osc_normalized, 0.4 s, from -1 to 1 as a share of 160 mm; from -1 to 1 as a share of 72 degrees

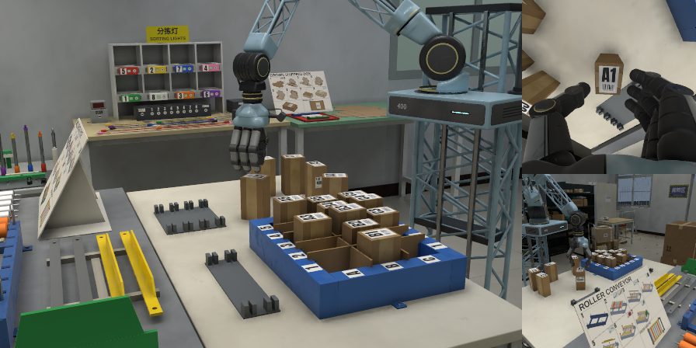R 609 -252 178, 0 0 -100, 88 47 0, 65, tips 0 -45 176, 30 43 178, 0 43 179, -30 43 178. Camera 1574 1032 548, -59 -77 -25, -79 61 -2

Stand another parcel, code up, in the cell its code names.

[-0.003, 0.002, -0.037, 0.000, 0.000, 0.000, 0.14, 0.000, 0.000, 0.000, 0.000, 0.000, 0.000, 0.000, 0.000, 0.000, 0.000, 0.000, 0.000]
